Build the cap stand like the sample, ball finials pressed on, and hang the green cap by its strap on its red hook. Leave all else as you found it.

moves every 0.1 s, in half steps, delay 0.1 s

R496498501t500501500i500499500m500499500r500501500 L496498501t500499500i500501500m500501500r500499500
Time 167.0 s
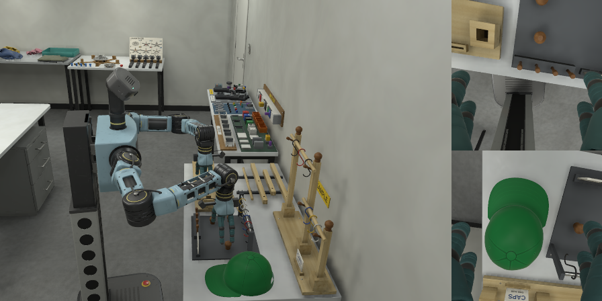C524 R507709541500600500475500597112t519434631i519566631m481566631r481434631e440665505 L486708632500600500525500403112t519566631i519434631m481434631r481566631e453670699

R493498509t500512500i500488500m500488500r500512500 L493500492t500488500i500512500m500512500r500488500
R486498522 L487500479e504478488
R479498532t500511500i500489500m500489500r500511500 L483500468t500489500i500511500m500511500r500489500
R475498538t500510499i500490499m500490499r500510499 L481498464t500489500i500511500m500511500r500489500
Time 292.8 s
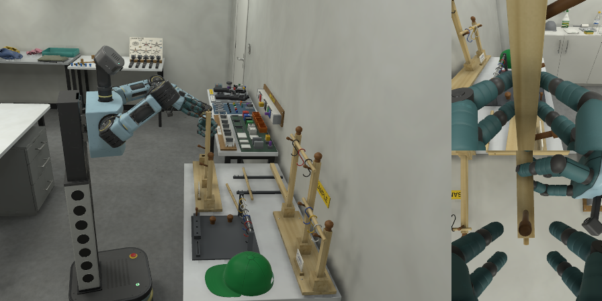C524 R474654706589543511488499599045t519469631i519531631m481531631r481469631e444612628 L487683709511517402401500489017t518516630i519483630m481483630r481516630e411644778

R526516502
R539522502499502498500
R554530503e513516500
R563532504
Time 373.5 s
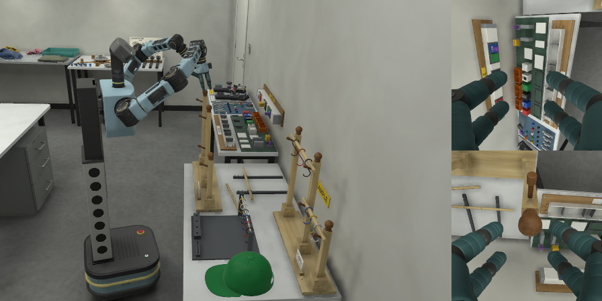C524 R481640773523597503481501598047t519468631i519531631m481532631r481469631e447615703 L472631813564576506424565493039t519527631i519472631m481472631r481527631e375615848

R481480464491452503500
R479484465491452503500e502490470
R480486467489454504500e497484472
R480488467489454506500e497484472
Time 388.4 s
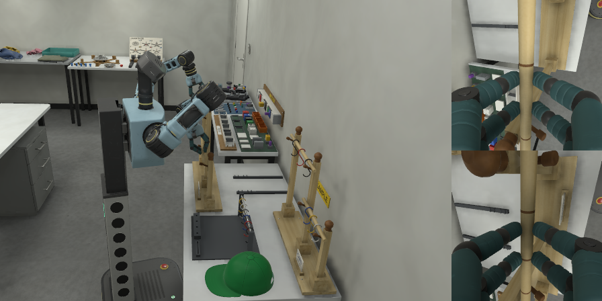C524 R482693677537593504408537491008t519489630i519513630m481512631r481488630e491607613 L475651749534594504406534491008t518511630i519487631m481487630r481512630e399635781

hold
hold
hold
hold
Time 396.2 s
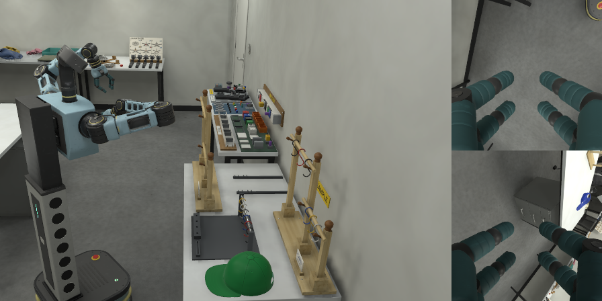C524 R348685728429558540444419518024t519480631i519520631m481520631r481480631e440644651 L344650776530594517419535453025t518521631i519479631m481479631r481520631e262636776

R657482575463614657500
R704524552464618654500
R739574519465622650500e469616356
R762622473466624641500e456588352
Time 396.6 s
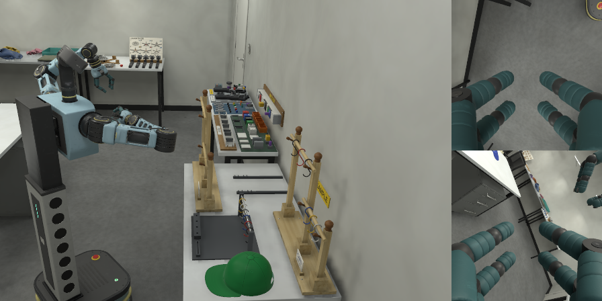C524 R369678742439507579542419540024t519480631i519520631m481520631r481480631e442668633 L344650776530594517419535453025t518521631i519479631m481479631r481520631e262636776

R766662419470628629500e447558353
R757688361474630615500e443528359
R731700306476632597500e442502370
R701694260481628579500e447476383
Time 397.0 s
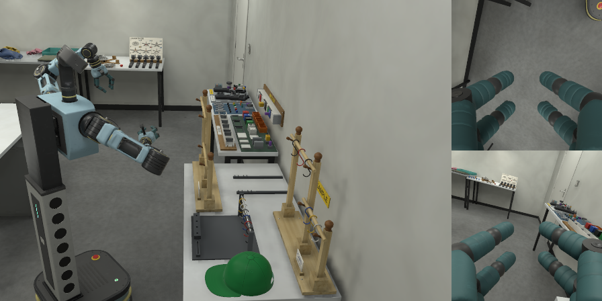C524 R413701733505501600598481496024t519480631i519520631m481520631r481480631e434680609 L344650776530594517419534453025t518521631i519479631m481479631r481520631e262636776

R664672228482624559500e450462399
R628638208484616539500
R595600205484608522500
R567562215486596507500
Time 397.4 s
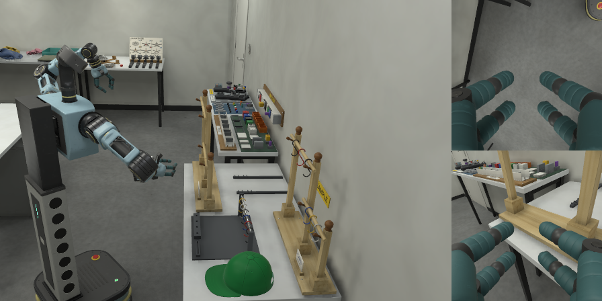C524 R444731691563524574573514433024t519480631i519520631m481520631r481480631e426674590 L344650776530594517419534453025t518521631i519479631m481479631r481520631e262636776

R547528236486582496500
R531500265488570489500
R519478299488556483500
R510466332489546481500e502450499
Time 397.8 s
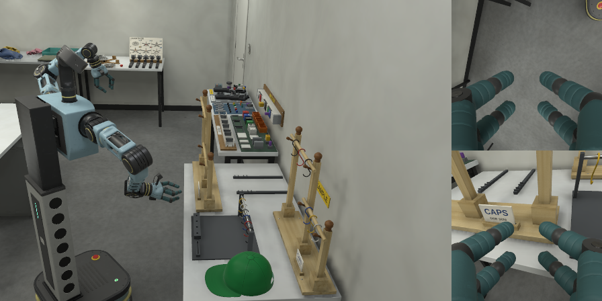C524 R454738646589529535534509406024t519480631i519520631m481520631r481480631e423662583 L344650776530594517419534453025t518521631i519479631m481479631r481520631e262636776

R504462365491536480500
R501464398494526483500
R501470428497518486500
R499478454499512490500
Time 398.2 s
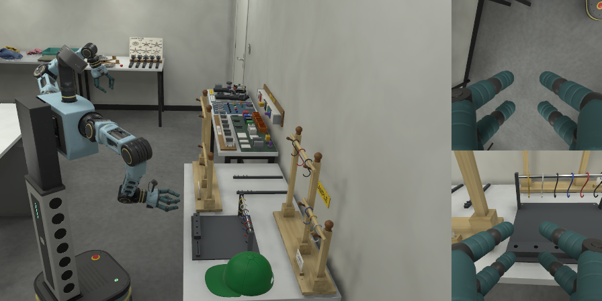C524 R455733621597522513513502401024t519480631i519520631m481520631r481480631e423654583 L344650776530594517419534453025t518521631i519479631m481479631r481520631e262636776

R498486475498506494500
R499494490
hold
hold
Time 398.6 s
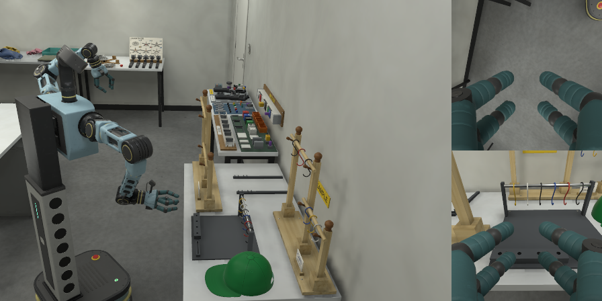C524 R455730616598518509509500400024t519480631i519520631m481520631r481480631e424652584 L344650776530594517419534453025t518521631i519479631m481479631r481520631e262636776

hold
hold
hold
R498498501
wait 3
R520504502t500505500i500496500m500496500r500504500
R544510504
R577520507m500496500r500504500
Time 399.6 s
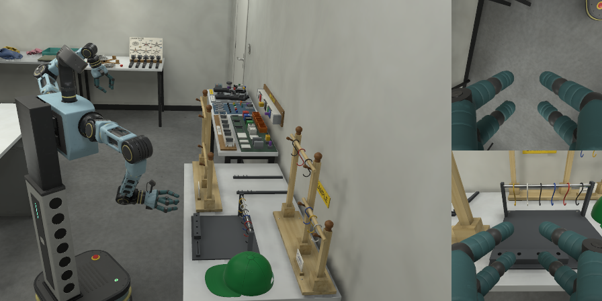C524 R456730616598518509509500400023t519480631i519520631m481520631r481480631e424652584 L344650776530594517419534453025t518521631i519479631m481479631r481520631e262636776

R603526509t500502499i500497499m500496499r500504499
R620530510t500506498i500490497m500490497r500510497
R627532511500500500500t500502499i500497499m500497499r500503499
R629532511t500505499i500493498m500493498r500507498
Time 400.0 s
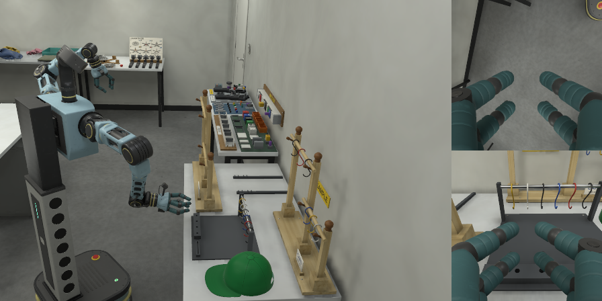C524 R471734617598517509509500400013t519486630i519515630m481514630r481486630e424654584 L344650776530594517419534453025t518521631i519479631m481479631r481520631e262636776

R629532511t500497501i500504502m500504502r500496502
R629530511
R629530511
R627530513t500498501
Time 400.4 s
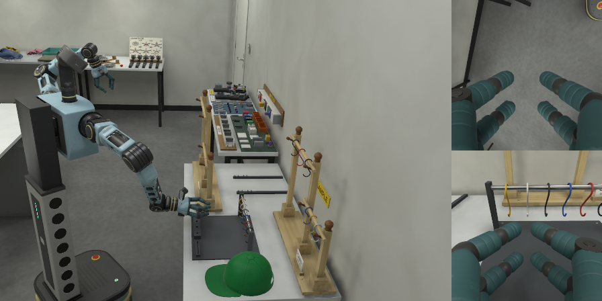C524 R493740619598517509509500400010t519486630i519513630m481513630r481487630e424662584 L344650776530594517419534453025t518521631i519479631m481479631r481520631e262636776

R623528513
R603520509
R580512506
R547504503500500500500
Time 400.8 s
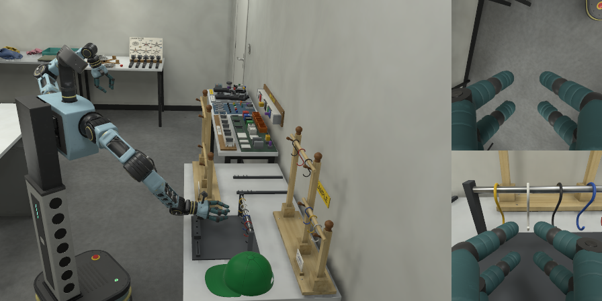C524 R514745621598517509509500400014t519484631i519515631m481515631r481485631e424674588 L345650776530594517419534453025t518521631i519479631m481479631r481520631e262636776

hold
hold
hold
hold
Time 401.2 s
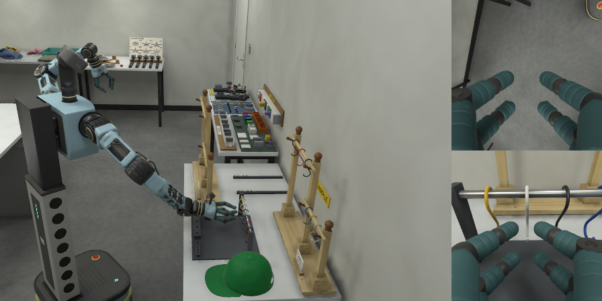C524 R520745621598517509509500400015t519484631i519515631m481515631r481485631e424678590 L344650776530594517419534453025t518521631i519479631m481479631r481520631e262636776

R511504502
R527506504501500502500
R539510503
R541508503
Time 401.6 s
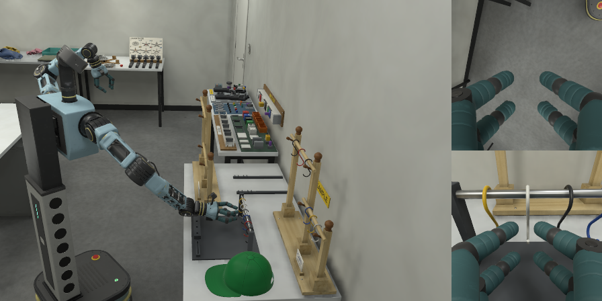C524 R523746622598517509509500400015t519484631i519515631m481515631r481485631e424679591 L344650776530594517419534453025t518521631i519479631m481479631r481520631e262636776

R539506502
R532502502
R520500502
R509500501
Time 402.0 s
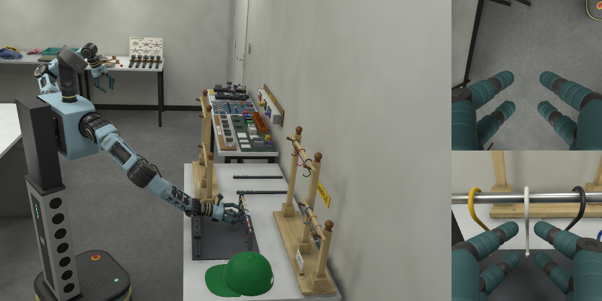C524 R529747622598518509509500400015t519484631i519515631m481515631r481485631e425684595 L344650776530594517419534453025t518521631i519479631m481479631r481520631e262636776

hold
hold
hold
Rt500505500i500495500m500495500r500505500
hold
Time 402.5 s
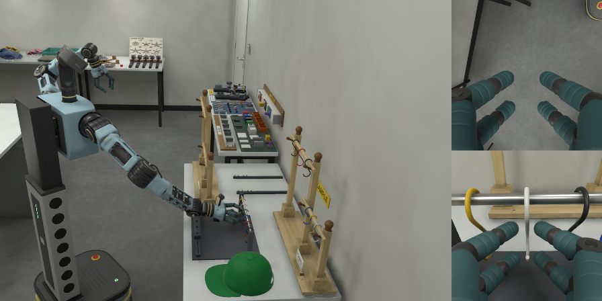C524 R530748622598518509509500400014t519484631i519515631m481515631r481485631e425685596 L344650776530594517419534453025t518521631i519479631m481479631r481520631e262636776

R497496499t500505500m500495500r500505500
Rt500505500i500495500m500495500r500505500
Rt500505500i500495500m500495500r500505500
R497498499t500505500i500495500m500495500r500505500
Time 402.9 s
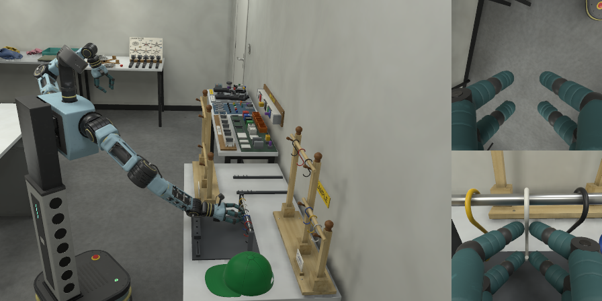C524 R530747622598518509509500400003t519491631i519510631m481509631r481491631e425685596 L344650776530594517419534453025t518521631i519479631m481479631r481520631e262636776

Rt500502499i500498499m500497499r500503499
Rt500505497i500492496m500492496r500507496
Ri500491495m500491495r500509495
Rm500492496r500508496
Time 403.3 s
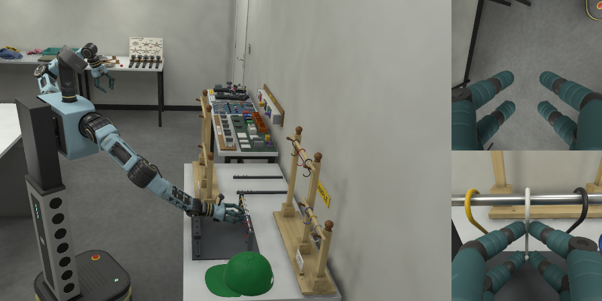C524 R530747622598518509509500400000t519492631i519509631m481508631r481492631e425685596 L344650776530594517419534453025t518521631i519479631m481479631r481520631e262636776

hold
Ri500493497
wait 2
R498492501
R496486499
R491480499
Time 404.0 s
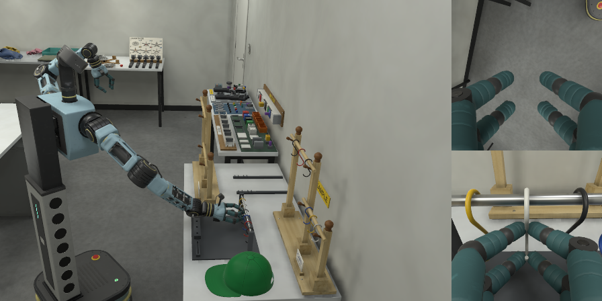C524 R530747622598518509509500400000t519492631i519508631m481508631r481492631e425685596 L344650776530594517419534453025t518521631i519479631m481479631r481520631e262636776

R487478498
R478478499
R472478497
R457482498
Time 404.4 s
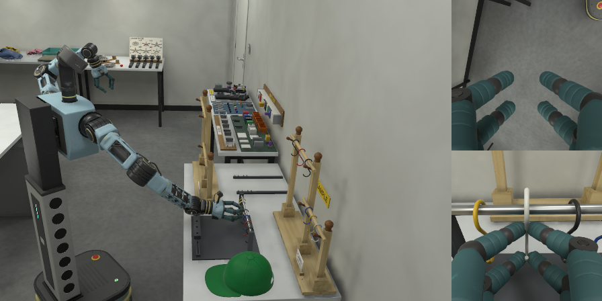C524 R528744622598518508509500400000t519492631i519508631m481508631r481492631e425681593 L344650776530594517419534453025t518521631i519479631m481479631r481520631e262636776

R442486499
R422480514499500496500
R405472531498500494500
R392464548496502493500
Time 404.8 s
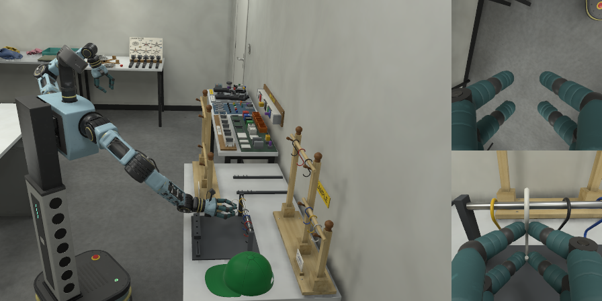C524 R518741623598517508509500400000t519492631i519508631m481508631r481492631e424675588 L344650776530594517419534453025t518521631i519479631m481479631r481520631e262636776

R386460556496502493500
R384460561496502493500
R385462565
R386462569496500495500
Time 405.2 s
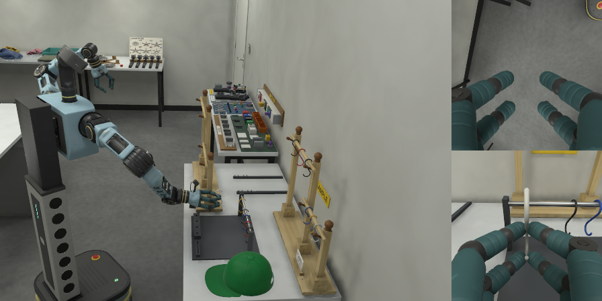C524 R500735632599514507508497400000t519492631i519508631m481508631r481492631e424668586 L344650776530594517419534453025t518521631i519479631m481479631r481520631e262636776

R389464572
R393460577
R402454583
R418440587503498501500
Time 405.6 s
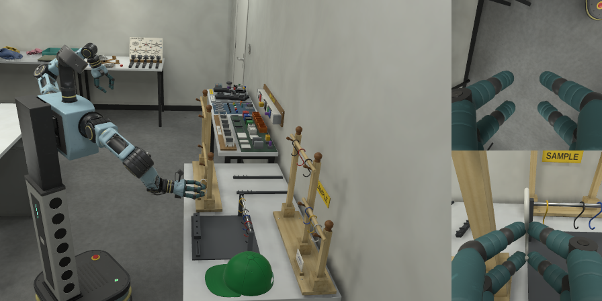C524 R482729644599513507507495400000t519492631i519508631m481508631r481492631e424668585 L344650776530594517419534453025t518521631i519479631m481479631r481520631e262636776

R436424590505496502500
R457412589506494504500
R474408585506494506500
R501426565506496504500
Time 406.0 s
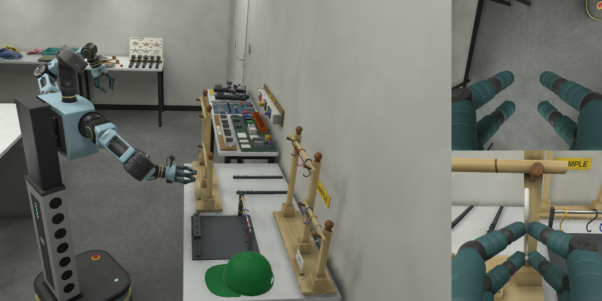C524 R472717659598516508509498400000t519492631i519508631m481508631r481492631e424672587 L344650776530594517419534453025t518521631i519479631m481479631r481520631e262636776

R521450543
R525474523
R516488509502498499500
hold
